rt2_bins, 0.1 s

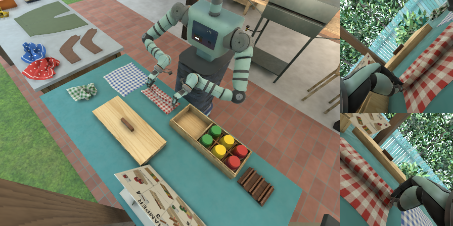R 482 -119 811, 38 -1 -93, 93 -1 38, 0, tips 12 36 102, 17 46 105, 4 46 104. L 481 108 812, 38 0 -93, -93 1 -38, 0, tips 11 -36 104, 17 -43 106, 3 -42 104. Base. Camera 999 469 1646, -45 -33 -83, -67 74 7

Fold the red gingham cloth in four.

0 127 128 127 128 128 128 255 128 128 128 128 128 128 128 128 128 127 128 127 129 127 128 255 128 128 128 128 128 128 128 128 128 128 128 128
